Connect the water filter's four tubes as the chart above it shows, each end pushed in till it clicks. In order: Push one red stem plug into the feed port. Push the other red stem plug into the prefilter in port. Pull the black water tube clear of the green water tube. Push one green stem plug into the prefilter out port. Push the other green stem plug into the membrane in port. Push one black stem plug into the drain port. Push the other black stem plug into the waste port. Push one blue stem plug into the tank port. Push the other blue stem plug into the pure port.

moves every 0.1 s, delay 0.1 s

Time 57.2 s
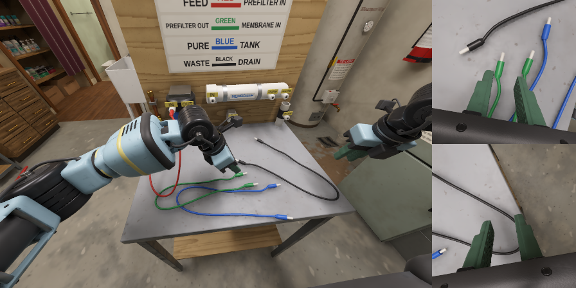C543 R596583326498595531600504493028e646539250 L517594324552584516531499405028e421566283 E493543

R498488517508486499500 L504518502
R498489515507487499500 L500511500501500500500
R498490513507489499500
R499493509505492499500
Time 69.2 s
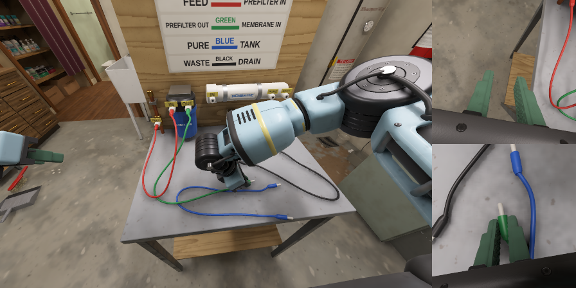C543 R527608317555582515526500404011e564525305 L407562301491582557599501515028e360544220 E493543

R497465506500494500500
R492465515500486500500
R486467524500478500500
R483472529500474500500e498483494
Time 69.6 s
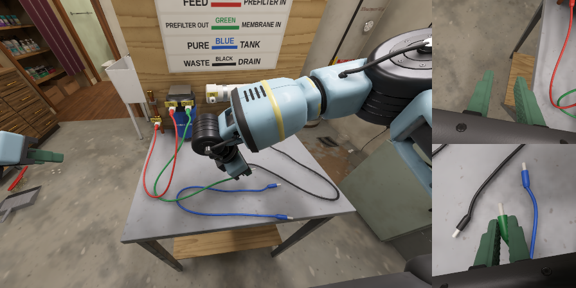C543 R525593321553582521537500407011e566517303 L407562301491582557599501515028e360544220 E493543

R482477531500472500500e499484494
R482479531500471500500
R482479531501471500500
R481478530501472500500
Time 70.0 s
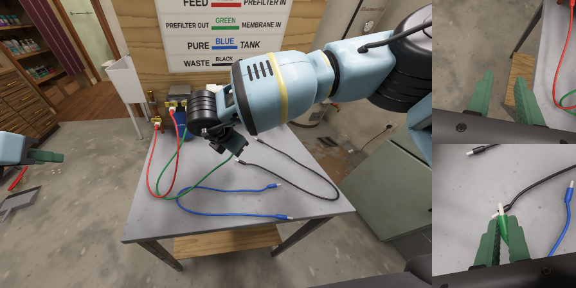C543 R517583334540582540571499430011e566511300 L407562301491582557599500515028e360544220 E493543

R480479529500472500500
R480478530500471501500
R481479529500471501500
R481479528500472500500e509498498
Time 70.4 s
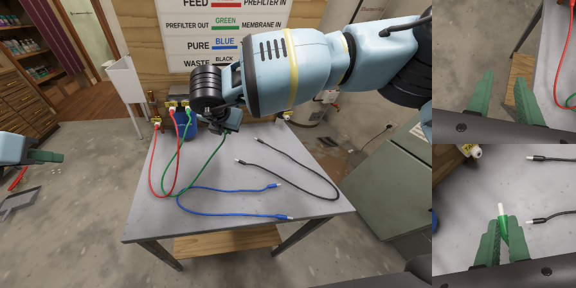C543 R507573347520582554594500466011e569509299 L407562301491582557599500515028e360544220 E493543

R481480527501473500500e506499499
R483482525501477501500
R487487523500482501500
R492493519500489500500
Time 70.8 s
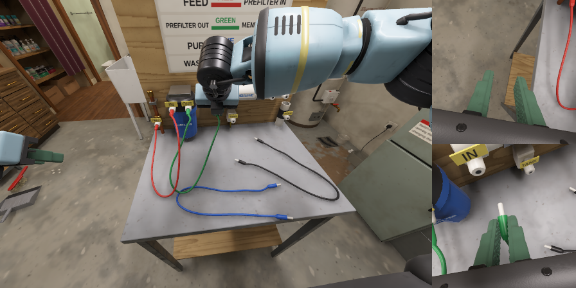C543 R499565358498582557600500504011e572509299 L407562301491582557599500515028e360544220 E493543

R496498514500496500500
R498500508
hold
hold
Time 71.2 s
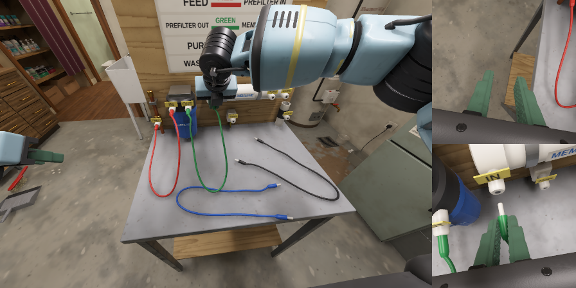C543 R497563364492582557599500514011e571511300 L407562301491582557599501515028e360544220 E493543

hold
hold
hold
hold
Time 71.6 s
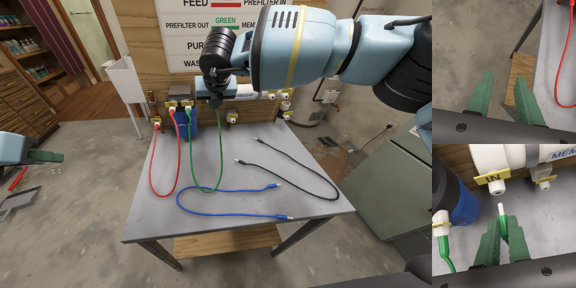C543 R497563364492582557599500514011e571511300 L407562301491582557599501515028e360544220 E493543

hold
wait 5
R500500502
R499501505
R499501506
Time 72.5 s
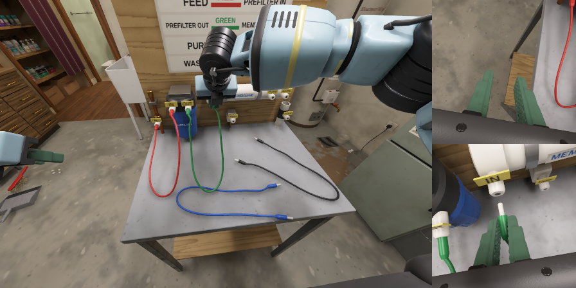C543 R497563365492582557599500514011e570511301 L407562301491582557599501515028e360544220 E493543

R499501506
R499501505
R499501505
R500500505
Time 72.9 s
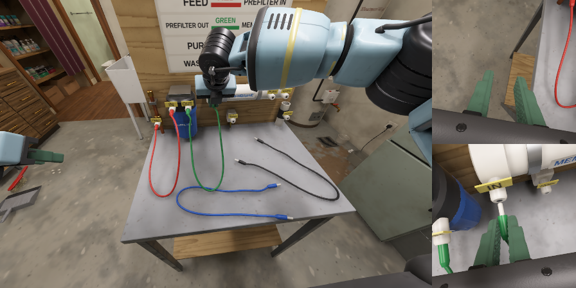C543 R496563368492582557599500514011e569512301 L407562301491582557599501515028e360544220 E493543

R500500505
R499500506
R499500507
R499499508
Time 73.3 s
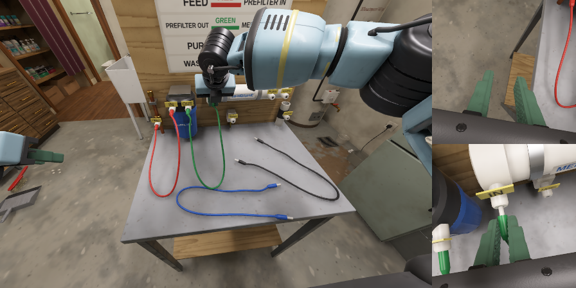C543 R496564370492582556599500514011e568513301 L407562301491582557599501515028e360544220 E493543

R499499510
R499499510
R499500511
R499500512
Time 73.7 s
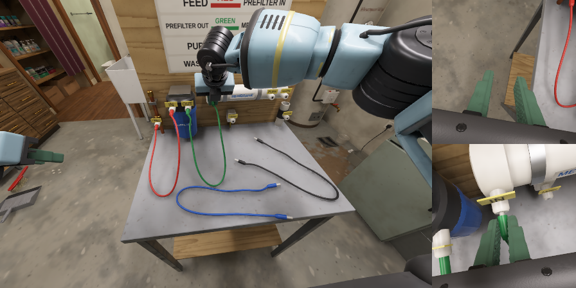C543 R495564372493583555599499514011e565515302 L407562301491582557599501515028e360544221 E493543

R499499512
R499499509
hold
hold
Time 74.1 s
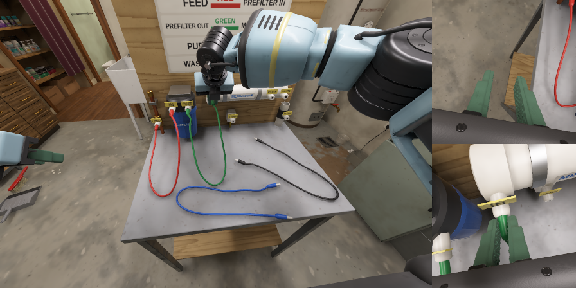C543 R495564373493583555599499514011e564515303 L407562301491582557599501515028e360544221 E493543

hold
R500499505
R500499501
R500499499
R500499498
hold
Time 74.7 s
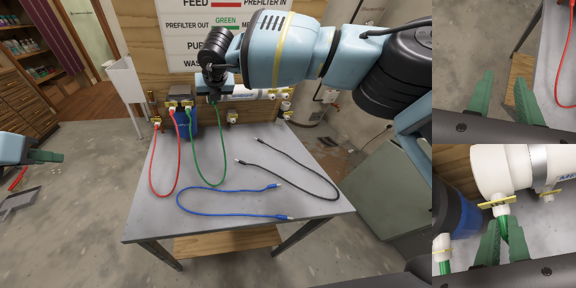C543 R495564372492582556599500514011e566515302 L407562301491582557599501515028e360544220 E493543

R500499498
hold
hold
R500500499
hold
hold
hold
R500500499500500500517
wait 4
